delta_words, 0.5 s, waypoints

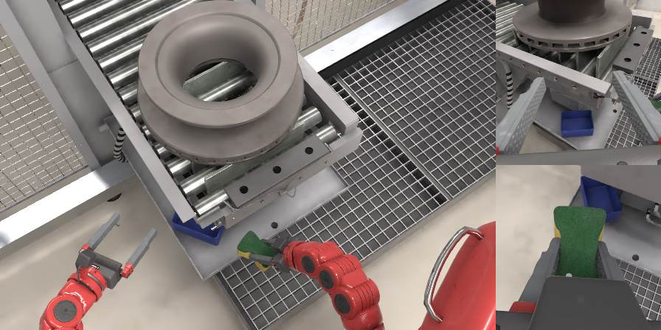R 12 1260 422, -58 74 34, 58 8 81, 40. L -255 1000 387, 39 32 86, 92 -5 -40, 80. Camera 1868, -1 88 47, 100 1 0

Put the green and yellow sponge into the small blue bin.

R down 3 tipaway 0 close 2 L down 3 tipaway 0
